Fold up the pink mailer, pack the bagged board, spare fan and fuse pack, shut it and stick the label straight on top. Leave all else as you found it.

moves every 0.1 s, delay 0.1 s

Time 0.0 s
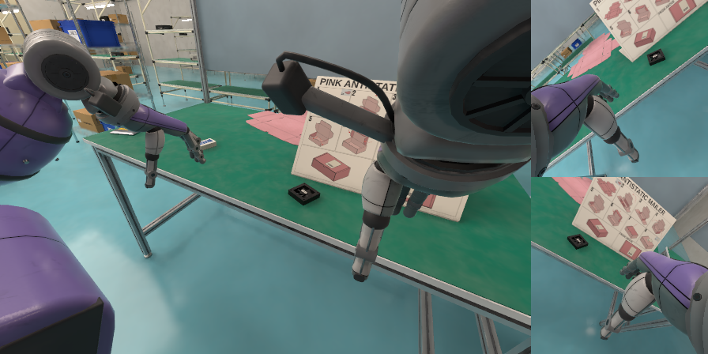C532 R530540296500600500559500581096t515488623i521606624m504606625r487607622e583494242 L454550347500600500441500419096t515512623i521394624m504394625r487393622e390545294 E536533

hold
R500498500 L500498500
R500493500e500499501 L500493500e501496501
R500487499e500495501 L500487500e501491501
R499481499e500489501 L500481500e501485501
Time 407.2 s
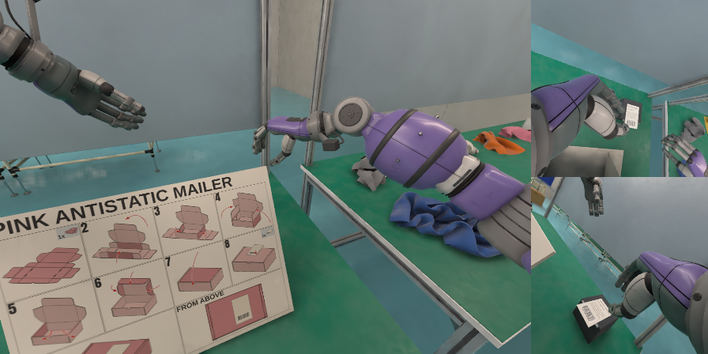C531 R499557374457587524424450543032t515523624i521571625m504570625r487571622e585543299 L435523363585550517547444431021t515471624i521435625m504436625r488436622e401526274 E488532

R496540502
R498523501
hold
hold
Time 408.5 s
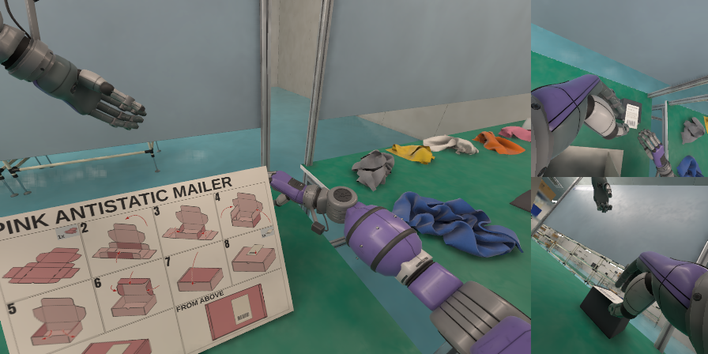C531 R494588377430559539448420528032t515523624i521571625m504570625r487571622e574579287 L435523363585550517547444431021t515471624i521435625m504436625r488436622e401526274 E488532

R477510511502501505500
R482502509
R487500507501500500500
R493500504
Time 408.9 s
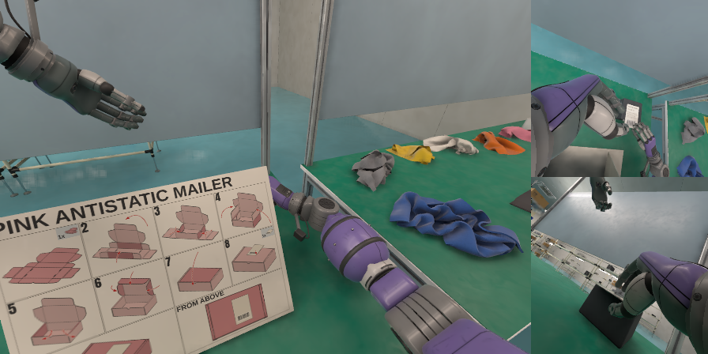C531 R486592381426553541454415526032t515523624i521571625m504570625r487571622e559583289 L435523363585550517547444431021t515471624i521435625m504436625r488436622e401526274 E488532

hold
hold
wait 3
R500501500
hold
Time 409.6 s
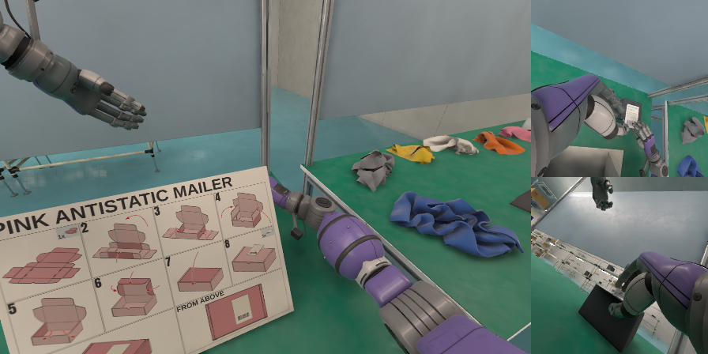C531 R485592382426553541454415526032t515523624i521571625m504570625r487571622e557582290 L435523363585550517547444431021t515471624i521435625m504436625r488436622e401526274 E488532

hold
hold
R499500501t500505500i500496500m500495500r500494500
hold
R499500501t500505500i500496500m500495500r500494499
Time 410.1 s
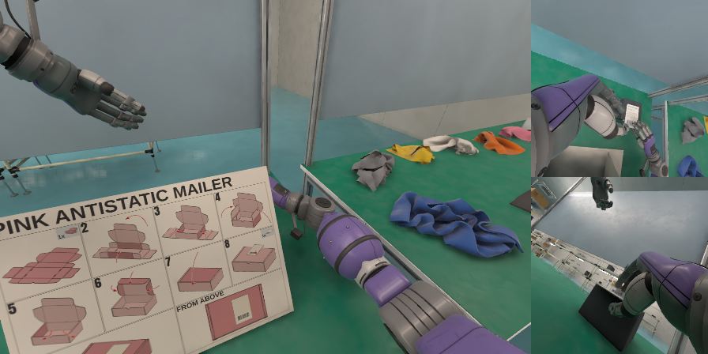C531 R485592382426553541454415525027t515526624i521569625m504568625r487568622e556582290 L435523363585550517547444431021t515471624i521435625m504436625r488436622e401526274 E488532

Rt500505500i500496500m500495500r500494499
Rt500504500i500496500m500495500r500494500
Rt500504500i500496500m500495500
Rt500504500i500496500m500495500r500495500
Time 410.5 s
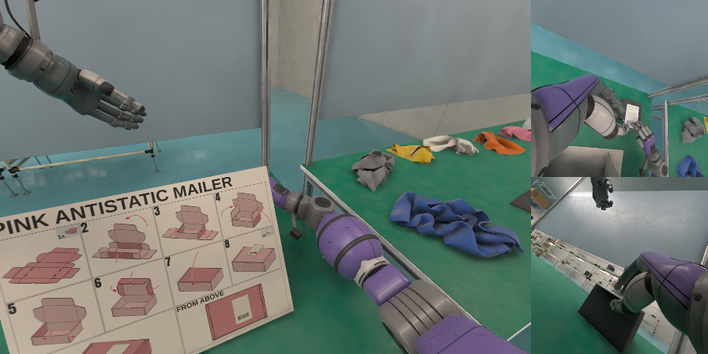C531 R485592382426553541454415526016t515531624i521564625m504561625r487560622e556582290 L435523363585550517547444431021t515471624i521435625m504436625r488436622e401526274 E488532

Rt500505500i500496500m500495500r500494500
Rt500505500i500496500m500495500
Rt500505500i500496500m500495500r500495500
Rt500505500i500496500m500495500r500496500
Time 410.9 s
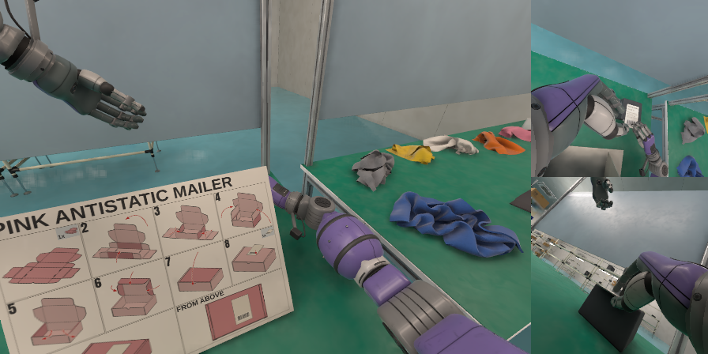C531 R485592382426553541454415526006t515536625i521559625m504556626r487554622e556582290 L435523363585550517547444431021t515471624i521435625m504436625r488436622e401526274 E488532

Rt500505499i500496500m500500499
Rt500502499i500495500m500500499
Rt500503499i500498500m500498499
Rt500507498i500498499m500495499r501498499
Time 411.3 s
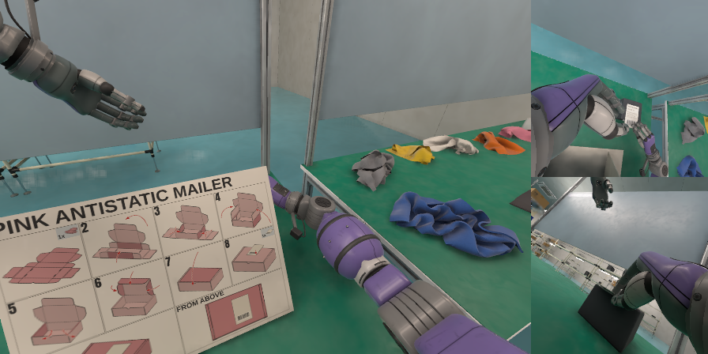C531 R485592382426553541454415525003t515538625i521555626m504556626r487552622e556582290 L435523363585550517547444431021t515471624i521435625m504436625r488436622e401526274 E488532

Rt501513496i500496498r501497499
Rt501516495i500494497m500494498
Rt501513495m500494497
R499502500t501511496i499492497r500497498
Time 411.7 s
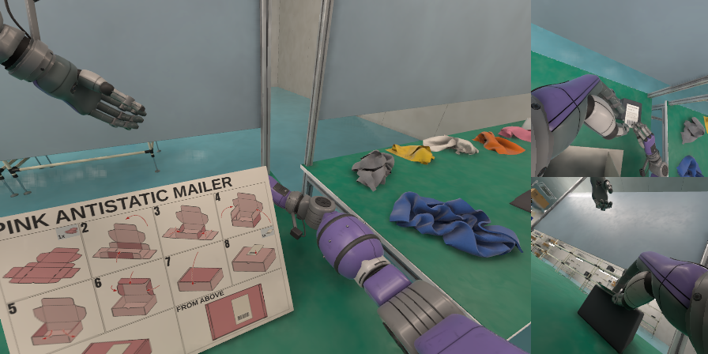C531 R485591382426552541454415525000t515542624i521556625m504555626r488551622e556582290 L435523363585550517547444431021t515471624i521435625m504436625r488436622e401526274 E488532

Rm501493497
hold
hold
R501499499500500502500
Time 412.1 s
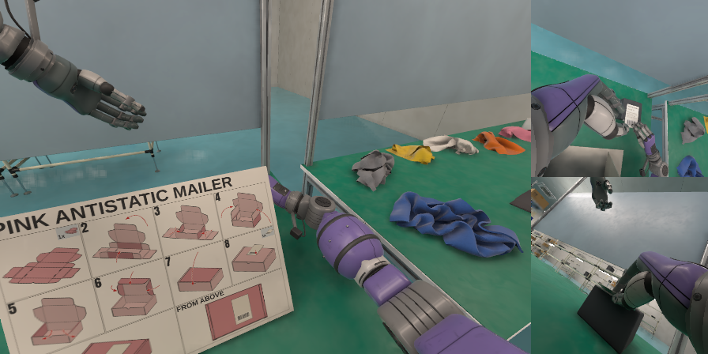C531 R485591382426552541454415525000t515542624i521555625m504555626r487550621e556582290 L435523363585550517547444431021t515471624i521435625m504436625r488436622e401526274 E488532

R502495498502500504500
R504489497503500507500r500499500
R507481496504500508500e504504495
R513468493505500508500e514504494
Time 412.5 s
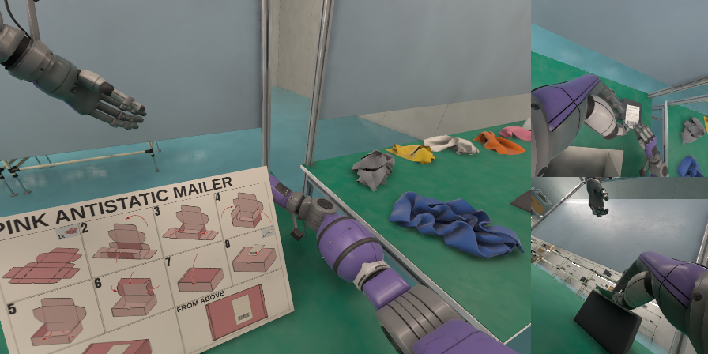C531 R486588382422546543460411523000t515543623i520553625m505552625r487549621e556583289 L435523363585550517547444431021t515471624i521435625m504436625r488436622e402526274 E488532

R518457491504500507500t501507497i500496498m500497498e523502493
R520449488502500505500t501505499i500497499m500498499e530498494
R520443487t501507498i500496498e535491497
R518440485500500499500t501508497i500495498e542481501
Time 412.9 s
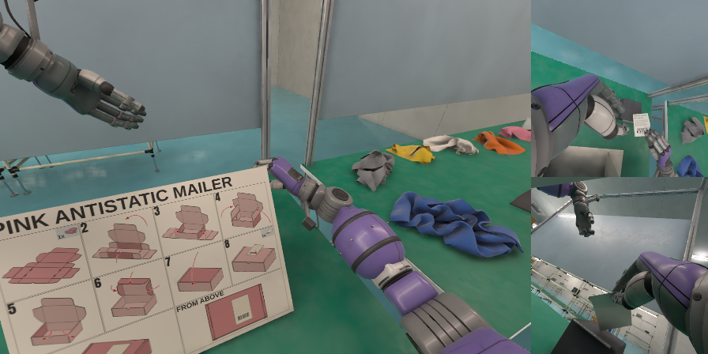C531 R492570378419538545467407519000t515543624i521554625m504552625r487549621e564584286 L435523363585550517547444431021t515471624i521435625m504436625r488436622e401526274 E488532

R516439484499500497500t501509497i500494498e546468506
R514439483498499496500
R513437483497499495500m500497498
R512439484496500494500
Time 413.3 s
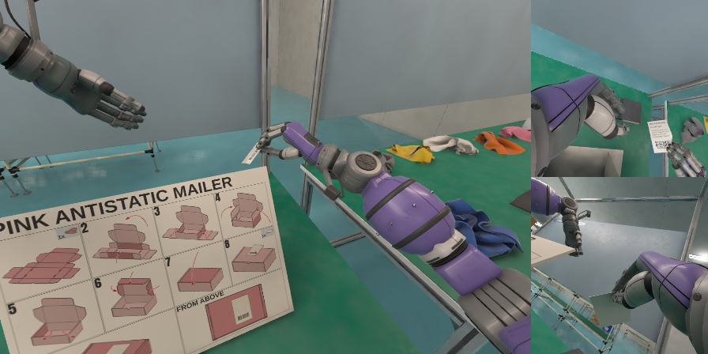C531 R499545371421542544463409520000t515543624i521553625m504552625r487549621e582572288 L435523363585550517547444431021t515471624i521435625m504436625r488436622e401526274 E488532

R513438484496500494500e536436505
R514438484497500494500e529437501
R513439484497499494500
R511448486497499495500
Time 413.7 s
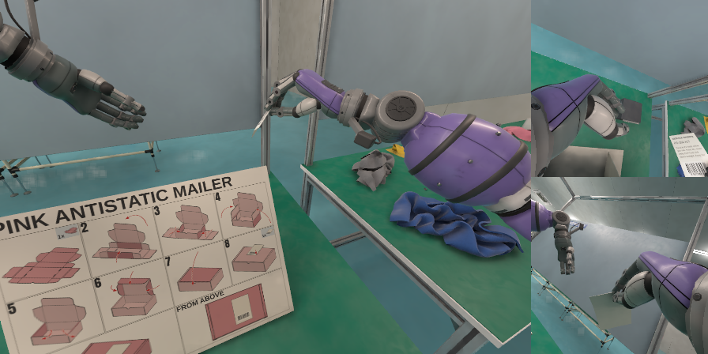C531 R504520364425551542455414525000t515543624i521553625m504552625r487549621e597547290 L435523363585550517547444431021t515471624i521435625m504436625r488436622e401526274 E488532

R509460489497500496500
R505477494
hold
hold
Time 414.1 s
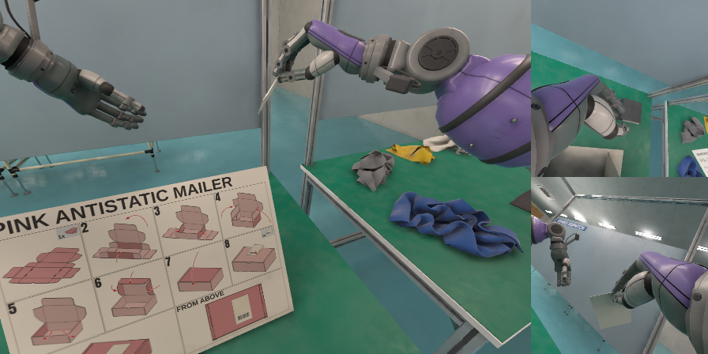C531 R507506360428556540451417528000t515543624i521553625m504552625r487549621e600534289 L435523363585550517547444431021t515471624i521435625m504436625r488436622e401526274 E488532

hold
hold
hold
B498502500
B497505500
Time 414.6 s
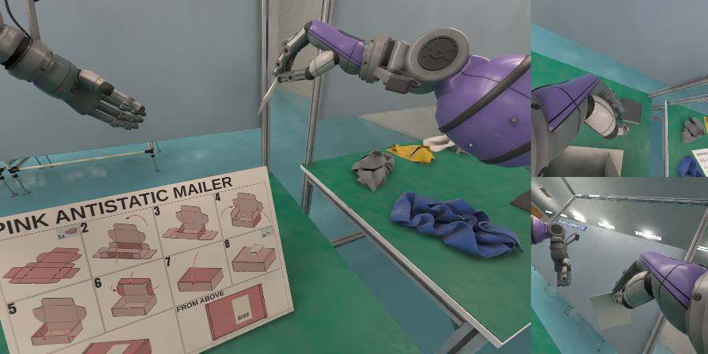C531 R507506361428556540451417527000t515543624i521553625m504552625r487549621e600534289 L435523363585550517547444431021t515471624i521435625m504436625r488436622e401526274 E488532

B495508500
Ri499493497m500498499 B493510500
B490512500
B488515500
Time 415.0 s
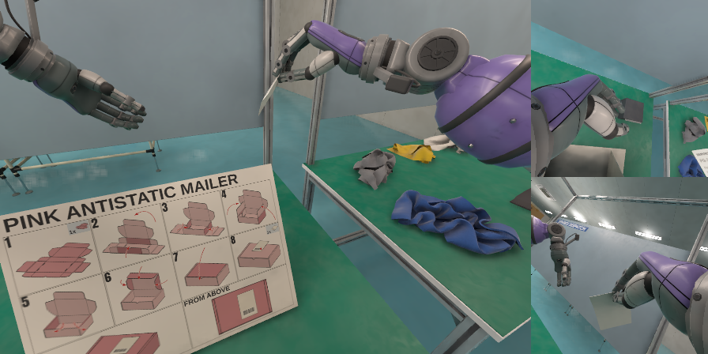C531 R507506361428556540451417527000t515543624i521553625m504552625r487549621e601534290 L435523363585550517547444431021t515471624i521435625m504436625r488436622e402526274 E488532

R500499499 B487518500
B486520500
B484523500
B482524500
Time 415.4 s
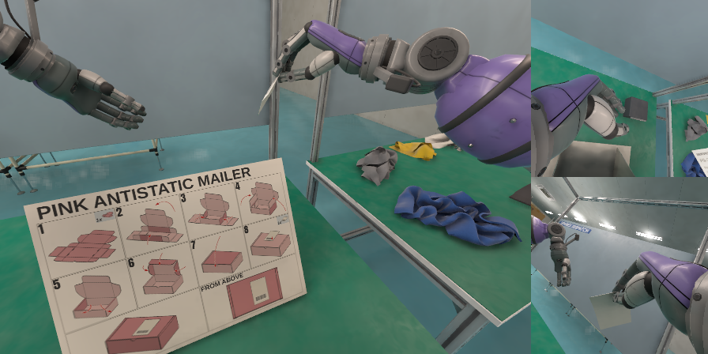C531 R507506361428556540451417527000t515543624i521553625m504552625r487549621e601534290 L435523363585550517547444431021t515471624i521435625m504436625r488436622e402526275 E488532

B480526500
B479528500
B478531500
B476533500
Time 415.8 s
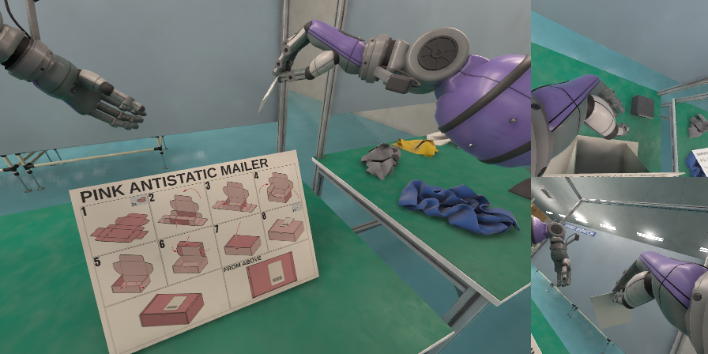C531 R507506361427556540451417527000t515543624i521553625m504552625r487549621e601534291 L435523363585550517547444431021t515471624i521435625m504436625r488436622e403526275 E488532

B474535500
B474535500
B473536500
B472538500
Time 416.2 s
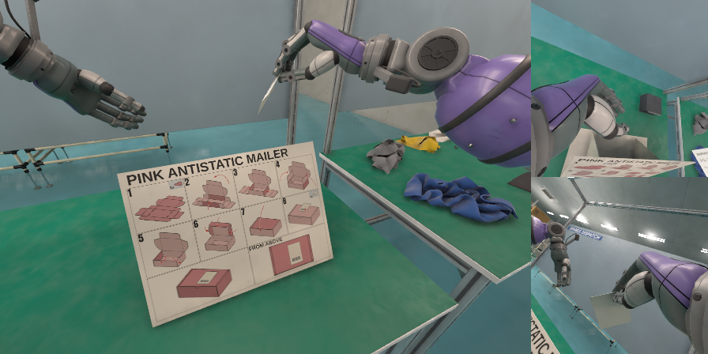C531 R507506361428556540451417527000t515543624i521553625m504552625r487549621e602534291 L435523363585550517547444431021t515471624i521435625m504436625r488436622e403526276 E488532

B471540500
B470541500
B470541500
B469542499
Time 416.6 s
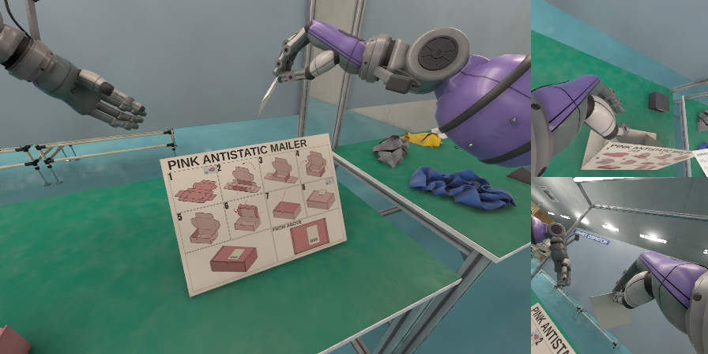C531 R507506361428556540451417527000t515543624i521553625m504552625r487549621e602534292 L435523363585550517547444431021t515471624i521435625m504436625r488436622e403526276 E488532

B469543499
B469542500
B469543500
B469542500
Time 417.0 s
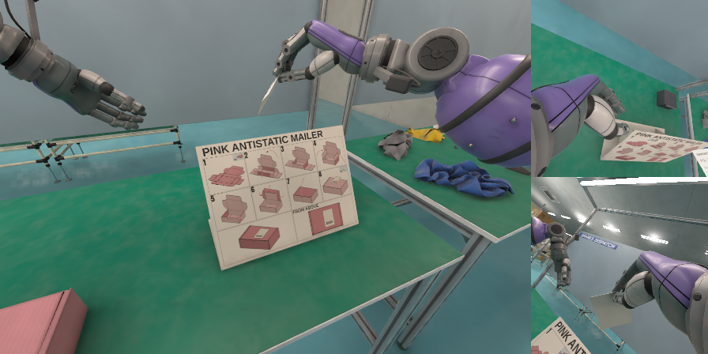C531 R507506361428556540451417527000t515543624i521553625m504552625r487549621e602534291 L435523363585550517547444431021t515471624i521435625m504436625r488436622e403526276 E488532

B469542500
B469542500
B469542500
B470541500
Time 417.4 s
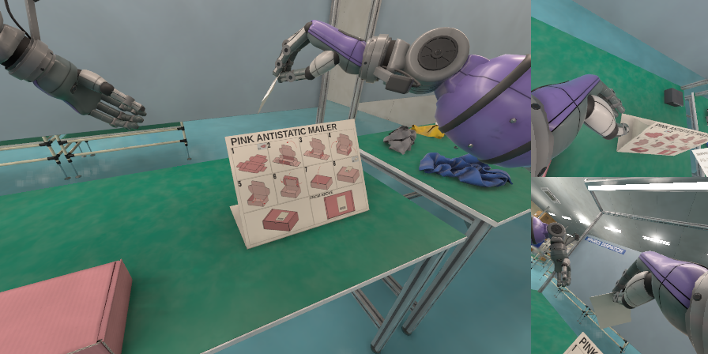C531 R507506361428556540451417527000t515543624i521553625m504552625r487549621e602534291 L435523363585550517547444431021t515471624i521435625m504436625r488436622e403526276 E488532

B470540500
B471539500
B472538500
B473537500
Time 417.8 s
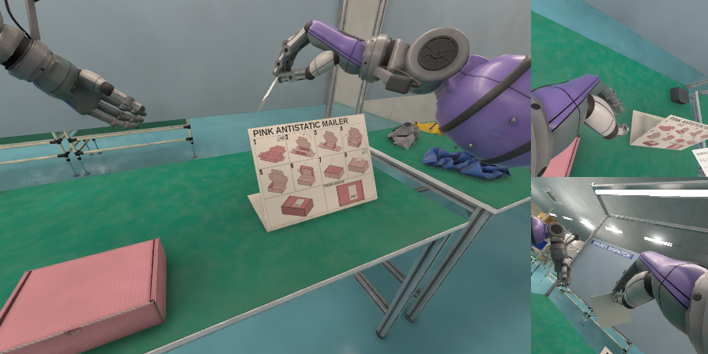C531 R507506361428556540451417527000t515543624i521553625m504552625r487549621e602534291 L435523363585550517547444431021t515471624i521435625m504436625r488436622e403526276 E488532

B474536500
B475534500
B476532500
B478530500
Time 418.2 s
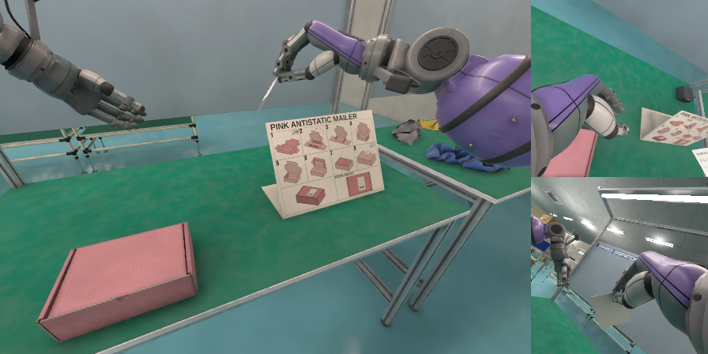C531 R507506361428556540451417527000t515543624i521553625m504552625r487549621e601534291 L435523363585550517547444431021t515471624i521435625m504436625r488436622e403526276 E488532

B479529500
B481527500
B482524500
B484522500
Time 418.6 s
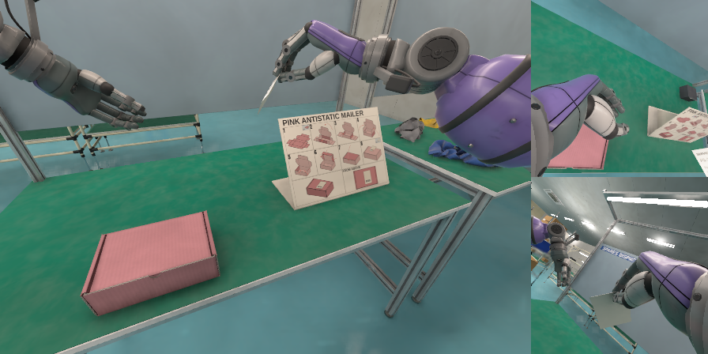C531 R507506361428556540451417527000t515543624i521553625m504552625r487549621e601534291 L435523363585550517547444431021t515471624i521435625m504436625r488436622e403526275 E488532

B485519500
Ri499492497m500499500 B487518500
B489515500
B491512500
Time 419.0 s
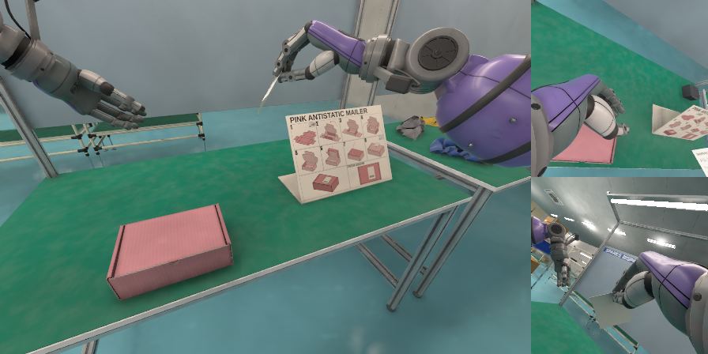C531 R507506361428556540451417527000t515543624i520553625m504553625r487549621e601534290 L435523363585550517547444431021t515471624i521435625m504436625r488436622e402526275 E488532

B493510500
B495507500
B496505500
hold
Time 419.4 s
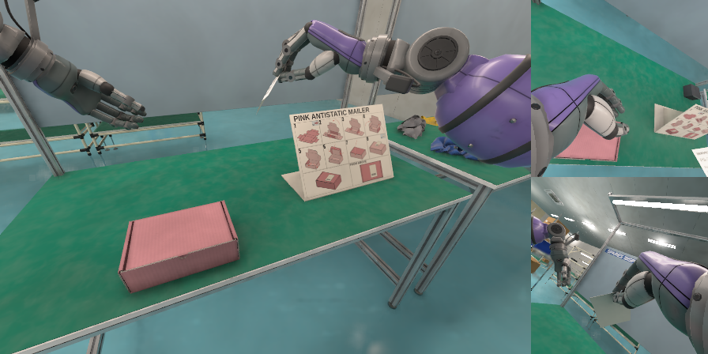C531 R507506361428556540451417527000t515543624i520553625m504553625r487549621e600534290 L435523363585550517547444431021t515471624i521435625m504436625r488436622e402526274 E488532

hold
hold
hold
hold
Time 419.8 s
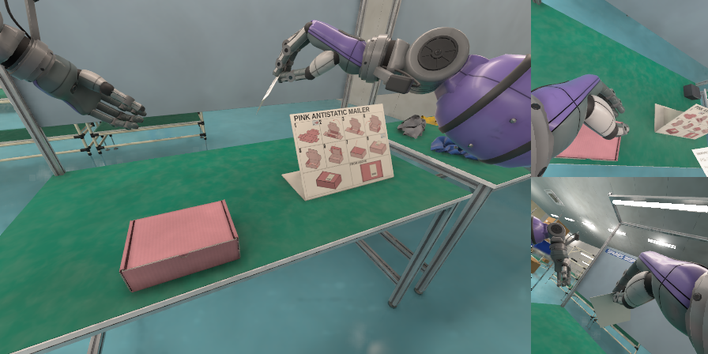C531 R507506361428556540451417527000t515543624i520553625m504553625r487549621e600534289 L435523363585550517547444431021t515471624i521435625m504436625r488436622e401526274 E488532

hold
E507501
E529505
E557511
E576515
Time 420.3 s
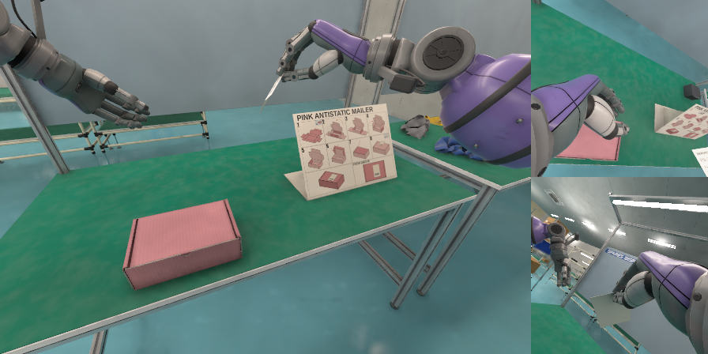C532 R511506360429556542452417529000t515543624i520553625m504553625r487549621e602534287 L438523365585550514545444430021t515471624i521435625m504436625r488436622e403526277 E490532

E574515
E552510
hold
hold
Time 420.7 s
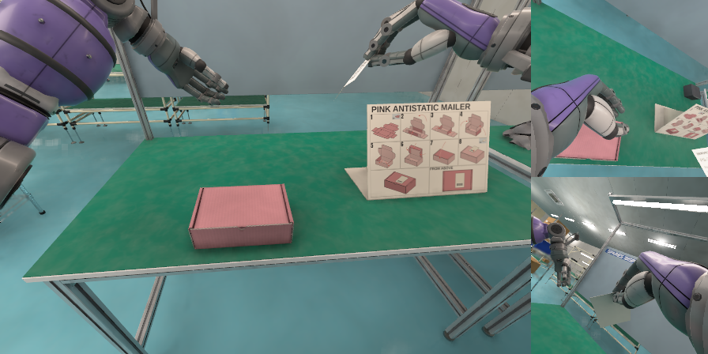C535 R547505352444556561462417541000t515543624i520553625m504553625r487549621e613533255 L479522377586550490523444420021t515471624i521435625m504436625r488436622e420525303 E507535

hold
Rt501508497i500493497
Rt501507497i500494497
Rm500498499
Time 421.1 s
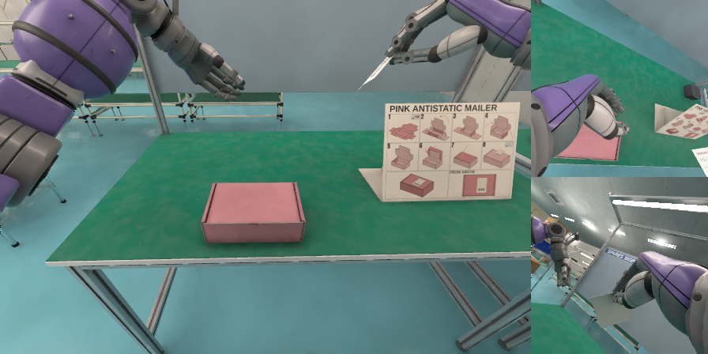C535 R552505350446556563464417542000t515543624i520553625m504553625r487549621e614533251 L484522378586550487520444419021t515471624i521435625m504436625r488436622e423525305 E509535

R498502500499501501500 L499502500501501501500t500502500i500498500m500497500r500497500
R490509501496503503500 L497507499504507503500
R482516501494505506500 L494513498508512506500
R477520501492506508500 L492517497510515507500
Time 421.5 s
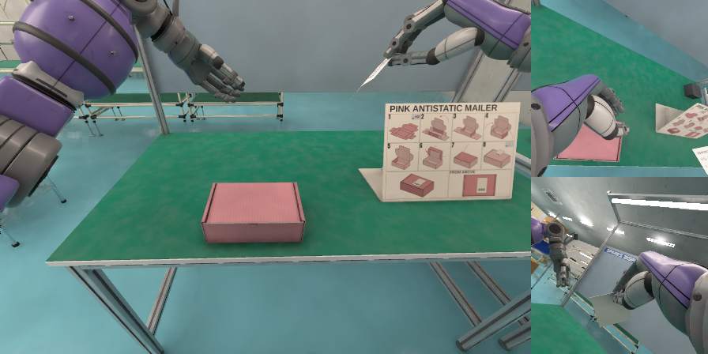C535 R550506350446556563466417545000t515543623i520553624m504553625r487549621e614532251 L484523378584552485518446418024t515472624i521434625m504434625r488433622e422525305 E509535

R476520500492506508500 L492518497511516508500
R475521499492506508500 L493518497511517508500
R473524500492506509500 L493520497511518509500
R473526501492507510500 L492521497512518509500
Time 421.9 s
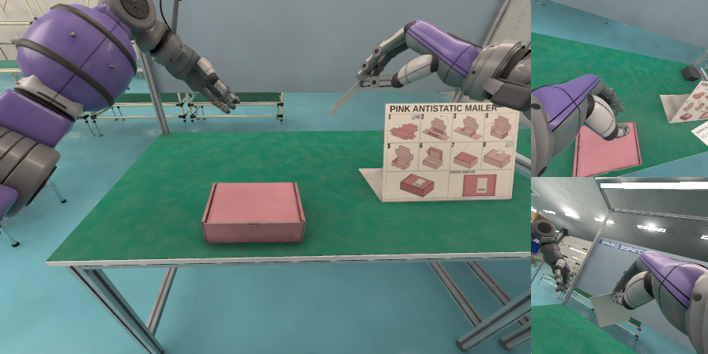C535 R540515350445557561479420556000t515543623i520553624m504553625r487549621e615529251 L481530376573564476503461408025t514473624i521433625m504433625r488433622e420529305 E509535

R472528502493508511500 L491523496513520510500
R471530501494508511500 L490524495514521511500
R471531501497508511500 L490523495514522511500
R471534501499508511500 L491525494515523511500
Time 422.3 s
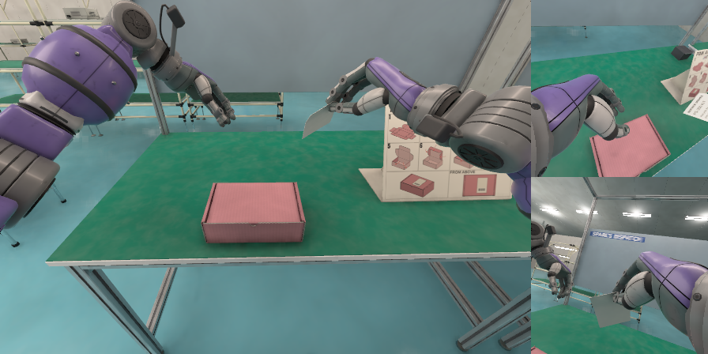C535 R529526351443555561497424565000t515543623i520553624m504553625r487549621e608546258 L476540374556578471481477404025t514473624i521433625m504433625r488433622e418532304 E509535

R472535501500508510500 L491525494515522510500
R472535500501508510500e460555501 L490525494515522511500
R471535500502508510500e456555495 L490524494514522511500
R472535500503508510500e451554489 L491524494514522511500
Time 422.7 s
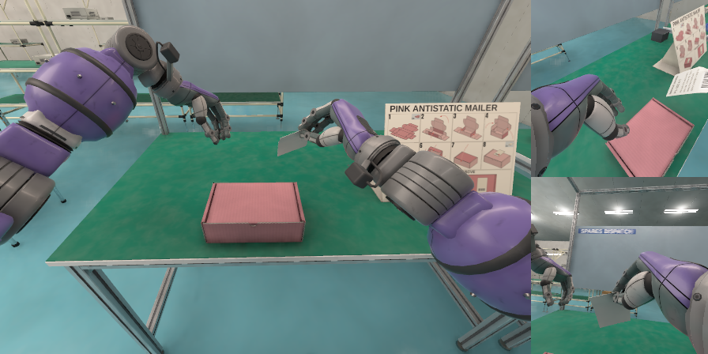C535 R517540351442547567516426565000t515543623i520553624m504553625r487549621e594570261 L471551372534591475454492411025t514473624i521433625m504433625r488433622e415537302 E509535

R473536500503508509500e448551484 L491526493514522511500
R472536500503508509500e443547479 L491526493515523511500
R472535500503508509500e440542475 L490526493514522511500
R473533500503507509500 L490524493514521510500
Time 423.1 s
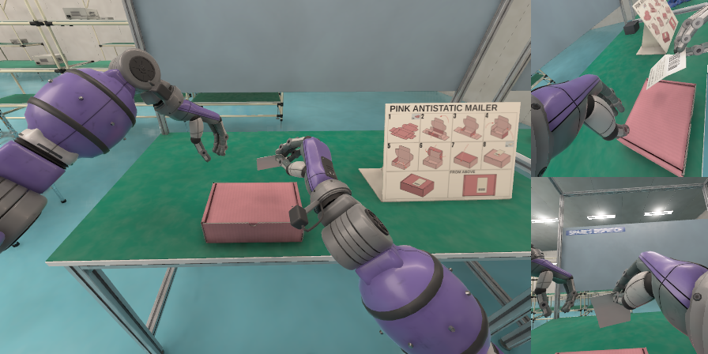C535 R506554352444536575533427560000t515543623i520553624m504553625r487549621e573590255 L467562370513598487429500430025t514473624i521433625m504433625r488433622e412542299 E509535

R477529500502506508500 L491521493512518509500e488507491
R481523500501505506500e457515479 L493517495509515507500e490504493
R490513500501503503500e478506490 L496510497505508504500
Re493502497
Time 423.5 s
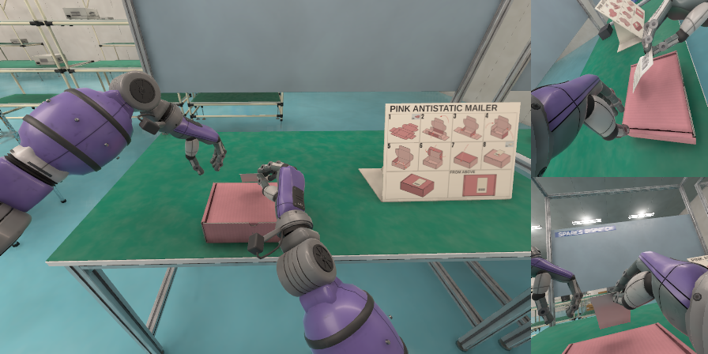C535 R497565352447528580546430554000t515543623i520553624m504553625r487549621e551601245 L463570368498600503413500451025t514473624i521433625m504433625r488433622e407545296 E509535

hold
hold
hold
hold
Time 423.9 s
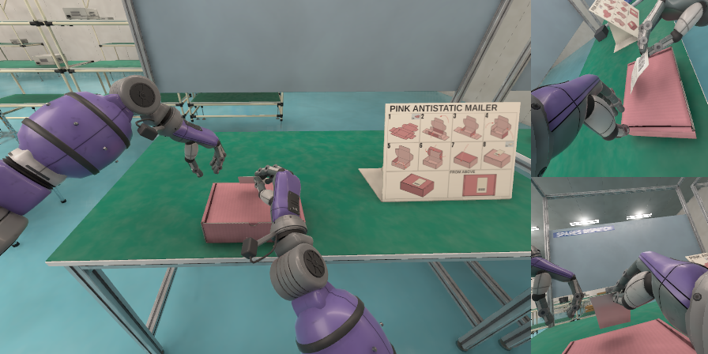C535 R496567352448527581547430554000t515543623i520553624m504553625r487549621e549602244 L462571368497600505412500453025t514473624i521433625m504433625r488433622e407545295 E509535

hold
L501499500
hold
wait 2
R498508500500502500500e499500498
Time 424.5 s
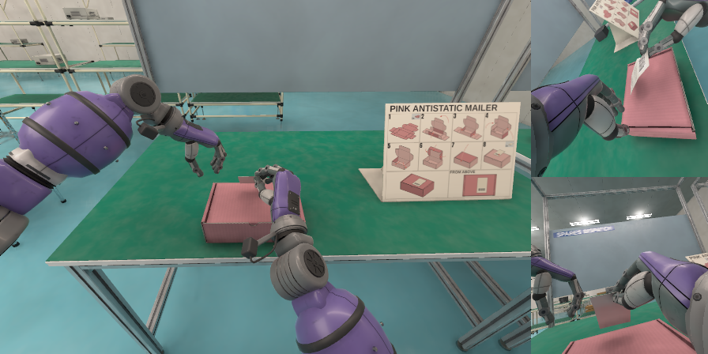C535 R496567352448527581547430554000t515543623i520553624m504553625r487549621e549601244 L463571368497600505412500452025t514473624i521433625m504433625r488433622e407545296 E509535

R497515501501503499500e498501497
R497520501501503499500e500501496
R498521500501502499500e504501497 L501501500
R499520498e508500498 L510503501
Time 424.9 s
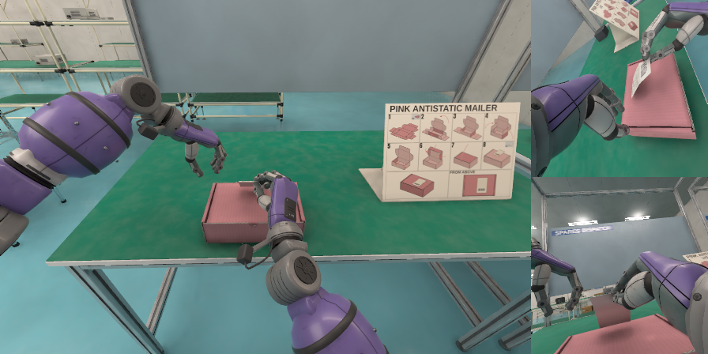C535 R495572353451527583548429551000t515543623i520553624m504553625r487549621e549602244 L463571368497600505412500452025t514473624i521433625m504433625r488433622e407545296 E509535

R500519496e510500499 L521505501
R501517495e508501497 L531506502
R501515495e503502494 L535507502
R500513495e501502494 L537508502
